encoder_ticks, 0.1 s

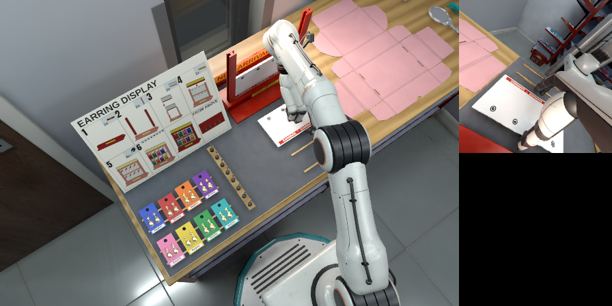R joints 21 55 57 -59 129 114, 588 -270 43, -1 0 -100, -100 0 1, 131, tips 21 -10 177, 34 143 178, 9 143 178, -14 57 94, -31 56 84. Torso joints 514. Base. Camera 259 244 1096, 30 -20 -93, -56 -83 0
2282,2676,2699,1377,3516,3345,131,21,-10,177,34,143,178,9,143,178,-14,57,94,-31,56,84,514,0,0,2048

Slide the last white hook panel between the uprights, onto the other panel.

2282,2683,2704,1392,3494,3362,131,21,-9,177,34,143,178,9,143,178,-14,57,93,-30,56,84,514,0,0,2048
